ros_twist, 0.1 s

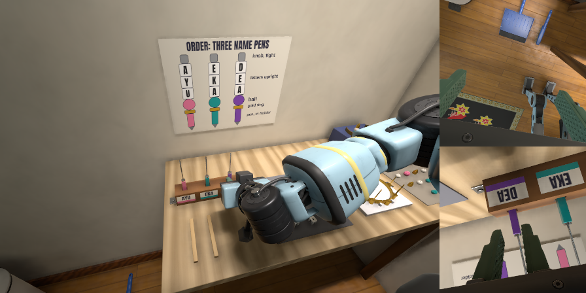R 540 -175 89, 85 -8 -52, 11 99 2, 23. L 489 381 245, 0 0 -100, 0 -100 0, 110. Base. Head -18 36. Camera 222 -27 463, 77 -25 -59, -31 -95 0

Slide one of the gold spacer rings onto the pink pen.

right_twist: {linear: {x: -0.074, y: -0.059, z: 0.030}, angular: {x: 0.39, y: 0.40, z: -0.72}}
right_gripper: {position: 0.023}
left_twist: {linear: {x: 0.000, y: 0.000, z: 0.000}, angular: {x: 0.00, y: 0.00, z: 0.00}}
left_gripper: {position: 0.110}
cmd_vel: {linear: {x: 0.000, y: 0.000}, angular: {z: 0.00}}
head: {pan: 0.00, tilt: 0.00}
